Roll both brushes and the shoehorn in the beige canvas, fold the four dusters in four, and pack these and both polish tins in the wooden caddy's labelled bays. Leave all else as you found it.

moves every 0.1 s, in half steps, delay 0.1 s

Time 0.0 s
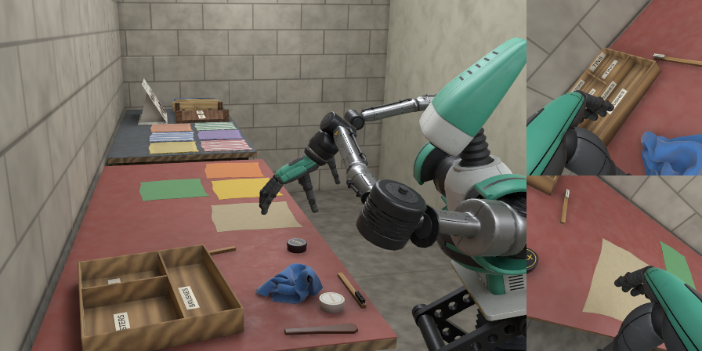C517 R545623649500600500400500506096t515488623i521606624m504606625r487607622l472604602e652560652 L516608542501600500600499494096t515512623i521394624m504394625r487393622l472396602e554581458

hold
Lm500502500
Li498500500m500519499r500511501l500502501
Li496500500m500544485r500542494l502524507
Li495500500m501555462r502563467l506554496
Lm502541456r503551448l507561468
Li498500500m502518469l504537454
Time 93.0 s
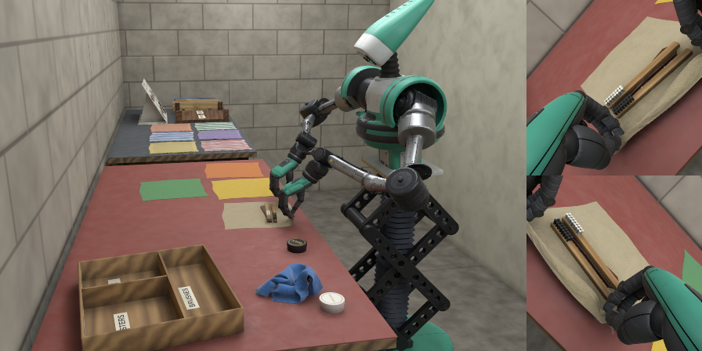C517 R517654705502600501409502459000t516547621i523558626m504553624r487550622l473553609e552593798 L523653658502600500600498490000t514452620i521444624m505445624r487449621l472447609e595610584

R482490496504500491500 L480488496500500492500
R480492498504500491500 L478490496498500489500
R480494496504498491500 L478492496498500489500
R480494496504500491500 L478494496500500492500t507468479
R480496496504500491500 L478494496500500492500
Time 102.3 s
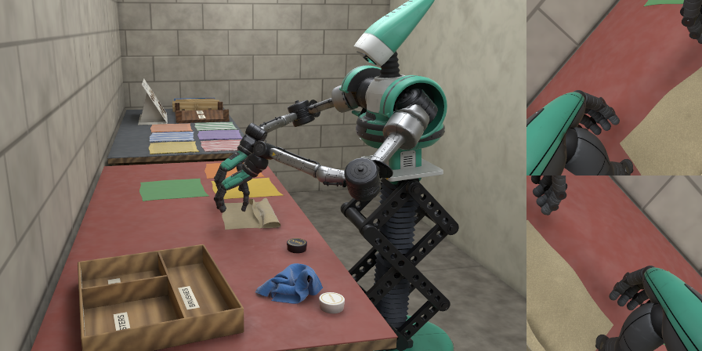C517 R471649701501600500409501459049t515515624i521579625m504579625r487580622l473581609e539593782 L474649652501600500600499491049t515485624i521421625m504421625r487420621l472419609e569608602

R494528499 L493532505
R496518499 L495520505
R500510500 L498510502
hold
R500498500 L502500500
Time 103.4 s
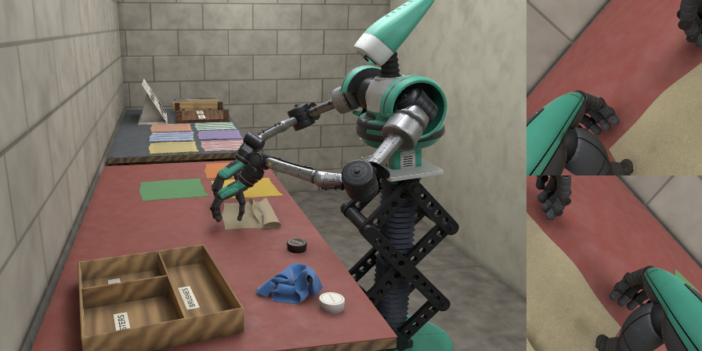C517 R469656701501600500409501459049t515515624i521579625m504579625r487580622l473581609e539595781 L473656654501600500600499490049t515485624i521421625m504421625r487420621l472419609e568610604

R500512498503500496500 L500510502501500496500
R500514498503500496500e493496493 L500512502501500496500
R500512500503500496500 L502512502499500496500
R500508500501500496500 L502508502499500496500
R500506500 L500504500
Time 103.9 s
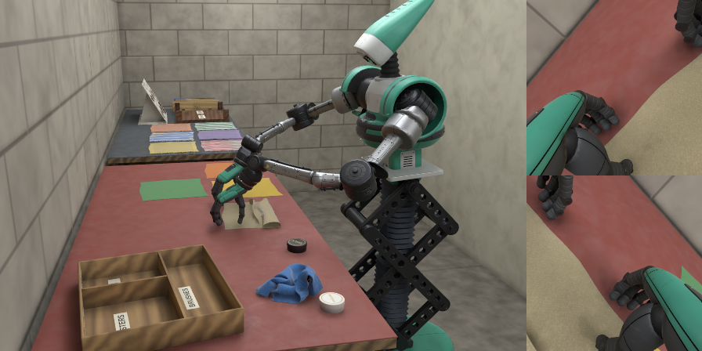C517 R469659701504600502409505459049t515515624i521579625m504579625r487580622l473581609e538594779 L473659654505600500599495490049t515485624i521421625m504421625r487420621l472419609e567610606

L500502500
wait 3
R500500500 L500500500
R500504500 L500502500
L500506500
R502506500 L500506500
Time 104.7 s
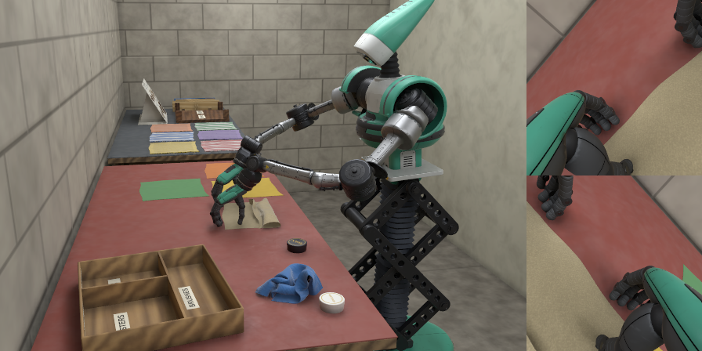C517 R469660701505600501409505459049t515515624i521579625m504579625r487580622l473581609e538595779 L473660654505600500599495490049t515485624i521421625m504421625r487420621l472419609e567610606

R502506500 L502508498
R500506500
R500508500
R502508500502500498500
R502506500i500500501
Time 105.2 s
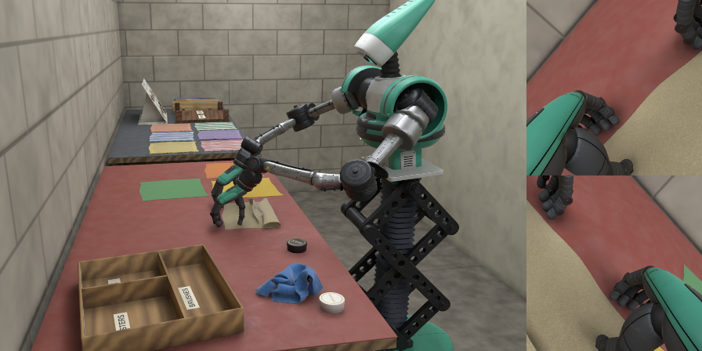C517 R469660701504600501409504459049t515515624i521579625m504578625r487580622l473581609e538595779 L473660654504600500599496490049t515485624i521421625m504421625r487420621l472419609e568610606

Rm501501501
hold
Rt500503500i500499500m500499500r500497500l500498500 Lt500497500i500501500r500503500l500502500
R504508503t501511499i500495499m500497499 L504508499t501487499i500506500m500503500
R505508503t502522496i500488498m500494499r500496500l500496500 L506508499t502476495i499513498m500506499r500504500l500504500
R507506504t503535489i500479496m500490498r500497500 L508508500t503463488i499522496m500511498
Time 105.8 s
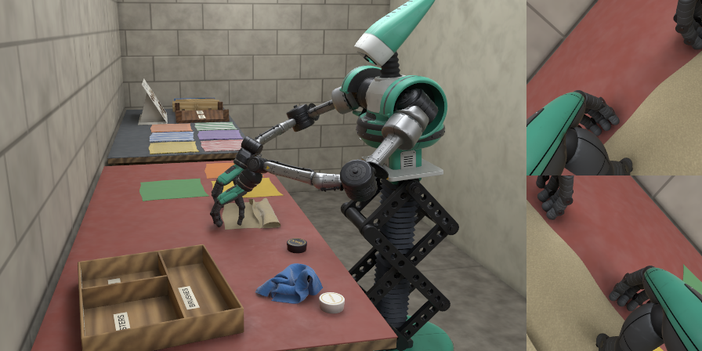C517 R469660701504600501409504459041t515521624i521578625m504577625r487577622l473580609e538595779 L473660654504600500599496490041t516478624i521422625m504422625r487423621l472421609e568611606

R507506504t503530489i500480496m500489498r500496500l500496500 L509506498i499520496m500511498r500504500l500504500
R507504504t501517494m500490499r500491500l500491500 L507504497t498517505i501495502m500501502
R505502503t497476508i500510503m500501502r500496500l500496500 L506504499t497526509i501490503m500499502r500504500l500504500
R505502503t497473509m500505503 L506504499t498525508i501490503
R505504503t498479507i500509503m500504503r500499500l500499500 L506508499t499504501i500496501m500498501r500504500l500504500
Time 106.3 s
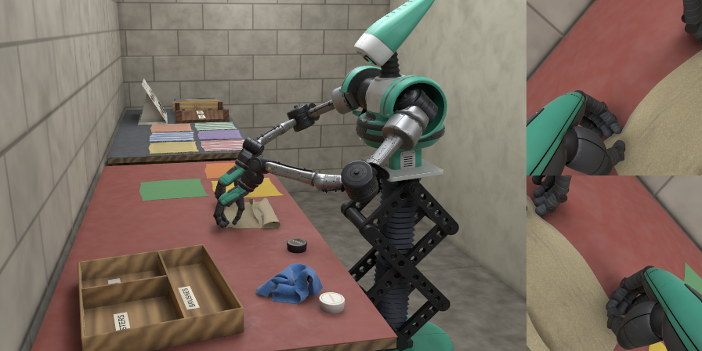C517 R471661701504600502409505459010t516539620i521562623m504566624r487570622l472572609e539595780 L475660654504600500599496490025t515472624i521434624m504431625r487428621l472426609e569611605

R504508503i500506503 L504508499t500492499i500500501m500501500r500507500l500506500
R504508503t500500501i500503502r500495500l500495500 L504508499t502479495i500507499m500504499
Rt501515497i500496499m500497499r500494500l500494500 L506508499t504466486i500517495m500509497l500504500
R505510503t503527491i500489496m500492497 L508510500t504470486i499518494m500509497
R507508504t505537483i499481493m500488496r500496500l500497500 L506506499t503477487i499515494m500509497r500502500l500503500
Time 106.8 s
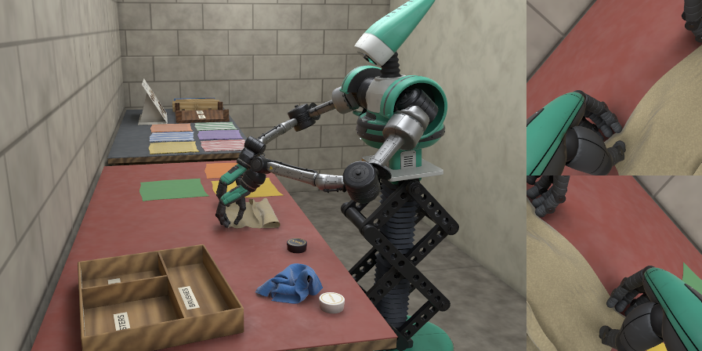C517 R472661702504600502409504459017t515534623i521564625m504567625r487565622l472566610e539595781 L476661654505600500599495490000t517450617i521442623m504436623r487435621l472433610e570611604

R507504506t503525488i500487496l500498500 L506504499t503480488i499515494m501508498r500503500l500503500
Rt503521487i500485494m500491497r500497500l500497500 L507504497t503479488i500516494m501508498r500503500l500503500
R505502503t503520488i500483493r500497500l500497500 L507506497t503479487i500518493m501508498r500503500l500503500
R506504501t503520488i498482493m501492498r500497500l500496500 L507506497t503478486i499520492m500509497r500504500l500503500
R506506501t503518489i497482493m501493498r500497500 L508508500m500506498r500504500l501504500
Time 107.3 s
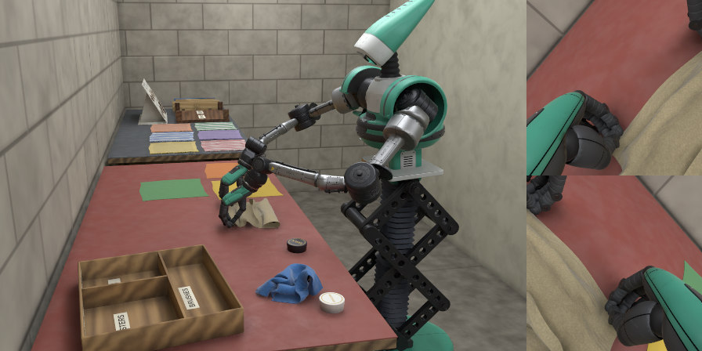C517 R474661703504600502409505459000t517555615i523558623m504557622r487560622l472562610e540595782 L477660654504600500599496490000t517445616i522441624m505443622r487439621l472437610e571612603

R505506503t504519488i497480492m501492498r500497500l500497500 L507508497t504480487i499521491m500506498
R503506505t504520487i499479491r500497500l500497500 L505508495t500514509i503500502m500498504r500503500l500505500
R503508505i500478491m501491497r500497500 L507508497t500513508m500499503r500504500l500506500
R503508505t504521486i501477490l501498500 Lt499511507i501502501m500501502r500504500l500506500
R504506503t503521486i495480491m500491496r500498500l501498500 Lt500503503i501506500m500504501r500504500l500506500
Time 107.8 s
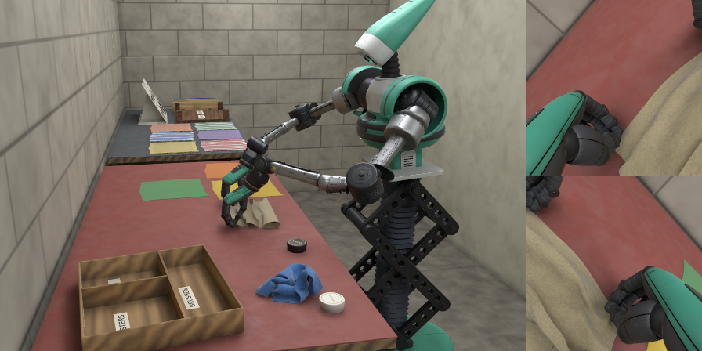C517 R475661703504600502409505459000t517557615i526553623m505554623r487555622l472557610e540595783 L478660653504600500599496490000t515454623i520439626m504443625r487445621l472445610e572612602

Rt504515490i496487494m500494497r500498500l500497500 Lt500498501r500504500l500505500
R500502500i498486494 L506508501t500497500i501507500m500505500r500504500
R500500500i499485493m501493497r500498500 L500500500500500500500i500507499m500506499r500505500
Rt507516489 Li500508499m500506499
Ri499485493l500499500 Lt500497499i500508498m500505499
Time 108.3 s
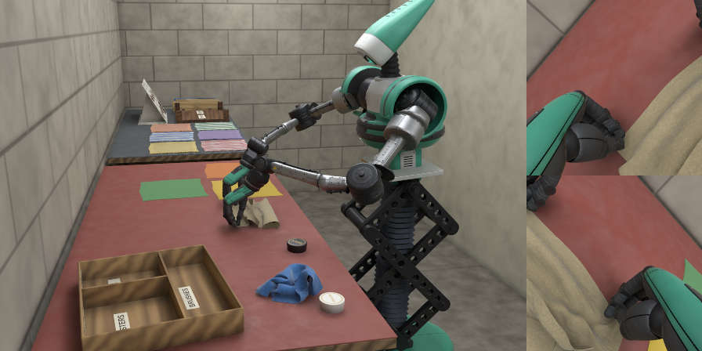C517 R475661703505600502409505459000t514562613i521549622m504552622r487553622l472554610e540595783 L478660653504600500599496490000t515456625i521446626m504449626r487451621l472451610e572612602

Rm501493497r500499500 Lt501493498i499505498m500502499
Rt506515489 Lt502482494i498509497m501504498
Lt503472488i498513494m501507496
Ri499485492m501492496 Lt506458476i498523488m501512493
Rt502480511i500505504m501501503r500496500l501496500 Lt508453470i497527485m501514492
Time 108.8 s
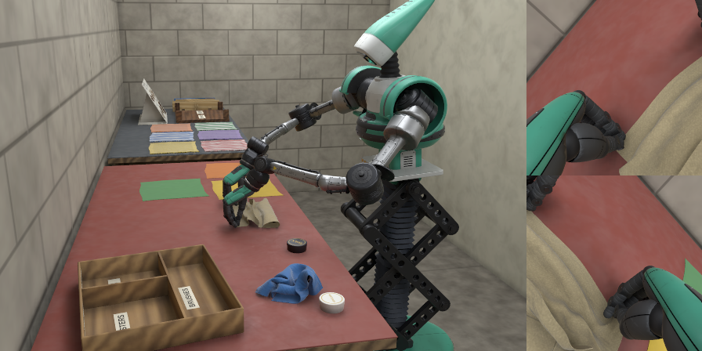C517 R475661703505600502409505459000t513562613i521549622m503552623r487552622l472553610e540595783 L478660653504600500599496490000t514454625i521447626m504451626r487453621l472451610e572612602

Rt502482511i500504503m501499502r500495500l501495500 L500494500500502500500
Ri500502503m501498502 L500488500500508502500
R498504500500500500500t502487508i500498501m501495501 L500478500499514504500i496527486
R498504500i499497500m501495500 L500468500501520504500t508459472
R498504500500500500500t501489505i499494498 L500468500502526502500t507466479i496521489m501509494r500496501l499497500
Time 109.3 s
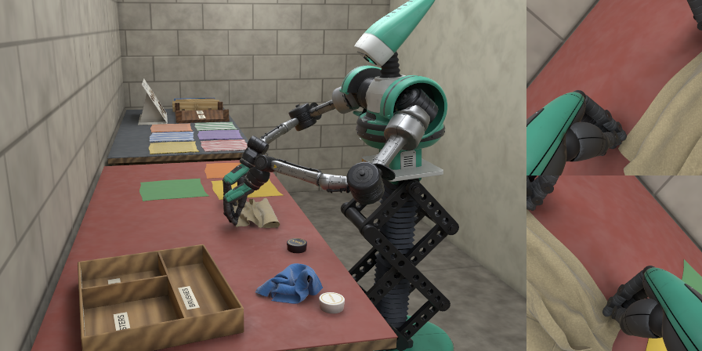C517 R475660703504600502409505459000t513558620i522553626m503549627r487547622l473549610e540595783 L478656653502600500598498483000t514449623i522448626m504450626r487453621l472451610e572610600

R498502500t503506497i498486495m501493496 L502476500502528502500t503494496i499499499m500490501r499487502l497486502
R500500502500500502500t506522487i497477490m501489494 L502486500502530502500t501526502i500478501m499475501r499472501l499473501
R500498500t507532477i495471485m502486491 L502492500500532500500t500537502i498476499m499475500r499471499l501473499
R498496500t507533477 L502496500500532500500t500535502m500484499r501480498
R496494499 L504498501500530500500t500520500i499489499m500490499r501491499l502491498
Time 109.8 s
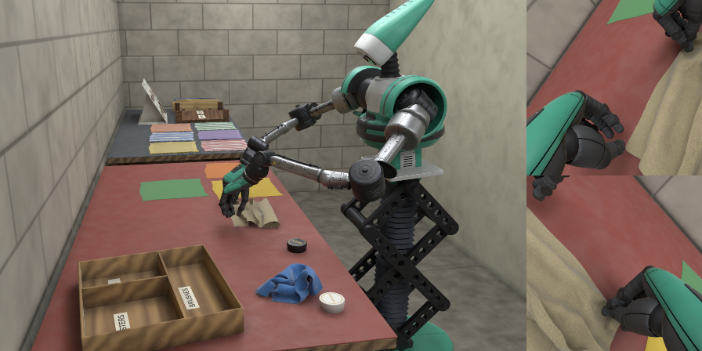C517 R474660703503600502409504459000t514558620i523551626m504546625r487547622l473549610e540595783 L479651653500600500590500456033t515474625i522427626m504427626r486424622l471423610e572607597

L502498500500530500500t500507499
R498496500500500502500 L502496500500532500500
R498494500t508529479 L504498503500532500500
Rm502490494 L504498503500530500500
R498496498 L502498500500530500500
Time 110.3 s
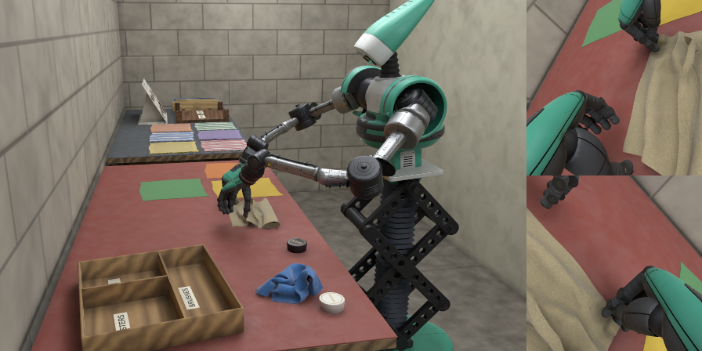C517 R474659703502600501409503459000t513561619i522550626m504541621r487547622l473549610e540595783 L479651654500600500573500431052t515486624i521420626m504420626r487419622l472418609e570605596

R498496498500500502500 L502498500500532498500
R498494500 L504500501500532498500
L504500501500530500500
R498494500 L504500501500530500500
R498494500498500502500 L502498500500532500500
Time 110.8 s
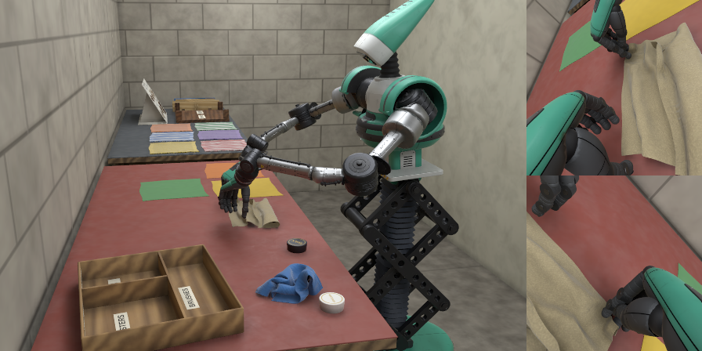C517 R473658703502600501409502459000t513561619i522550626m504541621r487547622l473549610e540594783 L480651654500600500550500413052t515486624i521420626m504420626r487419622l472418609e566603599

L502498500500532500500
R500496500 L504500503500530500500
L504500501500530500500
R498494500 L504498501500532500500
R498496500500500502500 L504498501500530500500
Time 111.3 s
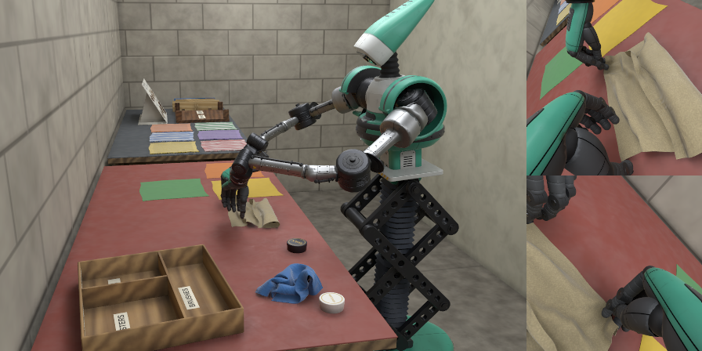C517 R473657703501600500409501459000t513561619i522550625m504541621r487547622l473549610e540594784 L481650654500600501522501402052t515486624i521420626m504420626r487419622l472418609e562601603

R498496500 L504500503500528500500
R500496500 L502500500498524500500
L502500500498518500500
R500498500 L500498500500510500500
hold
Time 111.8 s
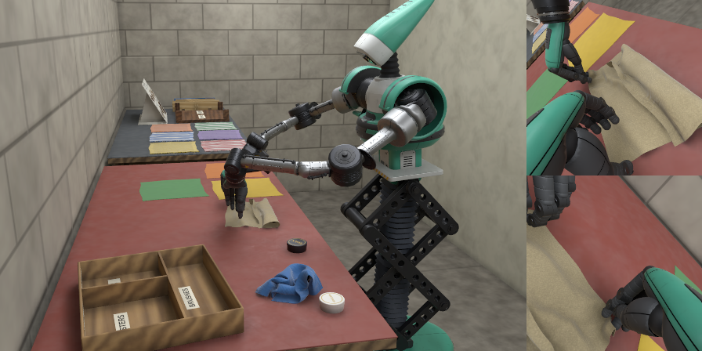C517 R472656703500600500409500459000t513561619i522550625m504541621r487547622l473549610e540594784 L482650655500600500499500400052t515486624i521420626m504420626r487419622l472418609e558599608

hold
hold
hold
hold
hold
hold
hold
L502500500
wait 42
R500492500500494500500t507522485i496478489m501498499r500503500l499503500 L498500500
R500486500500488500500t504497499i499497498m499513503r500511501l497515502
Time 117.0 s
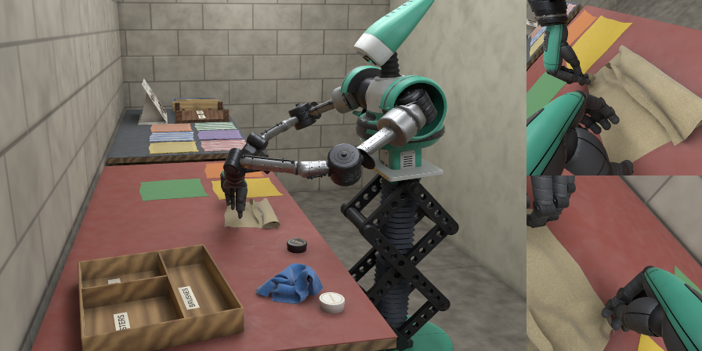C517 R472656703500600500409500459000t513561619i522550625m504541622r487547622l473549610e540594784 L482651655500600500499500400052t515486624i521420626m504420626r487419622l472418609e558599608

R498478500500482502500t501463507i501521502m498532506r498526501l498528501 L496500501500498500500
R500474500500476500500t500456507i498527500m500538505r499526500l501528499 L494502501500496500500
R500480502500472500500m499536506r501517499l502518498 L494502501500496500500
R498488502500472500500t500460509i499526502r502511499l502509498 L494500499500496500500
R498494502500470500500t499459508i499520501r501507499 L492500498500496500500
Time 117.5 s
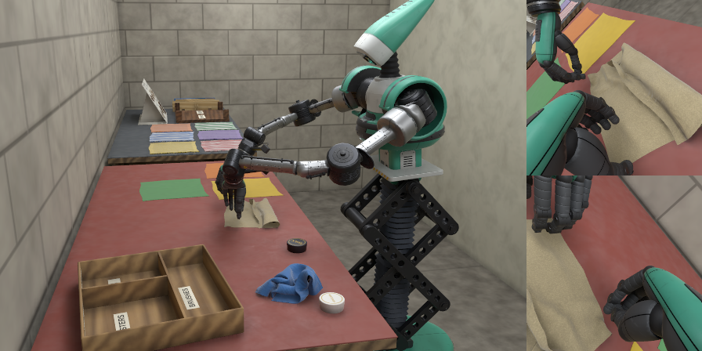C517 R472651703500600500420500440016t516537623i522570626m504566623r487575622l472580610e540590786 L480651655500600500501500400052t515486624i521420626m504420626r487419622l472418609e557599609

R500496502500470500500i499506500m500507501 L492500500500496500500
R500498502500470500500i499502500l500501500 L491502502500496500500
R500498500500470500500 L493502503500496500500
R498500500500470500500 L494500501500496500500
R498500500500470500500 L494500499500496500500
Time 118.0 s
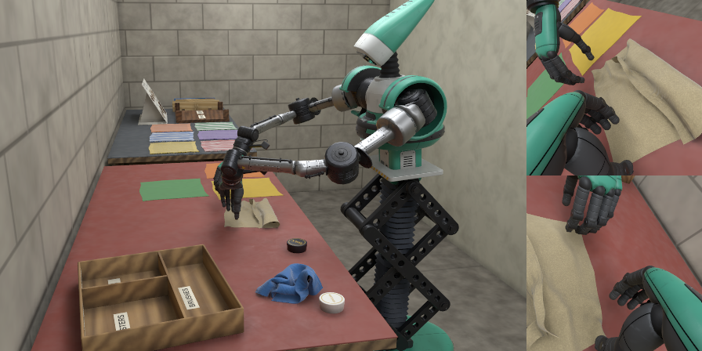C517 R472650703500600500440500420052t515514625i521580626m504580626r488581621l472583609e539589786 L478652655500600500505500400052t515486624i521420626m504420626r487419622l472418609e556598610

R500500500500470500500e493494493 L492502498500496500500
R500498502500472500500 L492502500500496500500
R498498502500472500500 L494500501500496500500
R500500502500470500500 L494500501500496500500
R500500500500470500500 L494502501500496500500
